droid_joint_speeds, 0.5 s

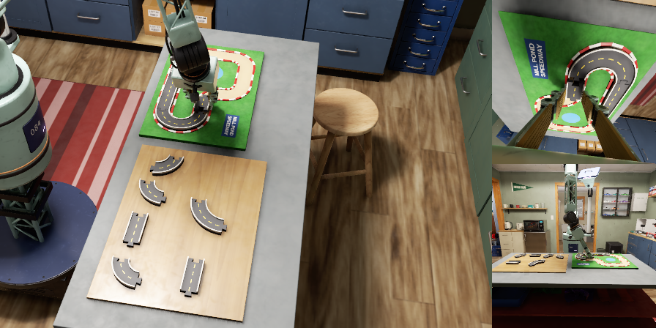R joints 2 39 126 63 33 29, 639 142 65, 0 49 -87, -100 0 0, 43. Torso joints 155. Camera 903 -1192 1262, -6 67 -74, 99 14 5

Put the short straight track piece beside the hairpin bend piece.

[0.00, 0.01, 0.00, 0.01, 0.00, -0.02, 0.80, 0.000]
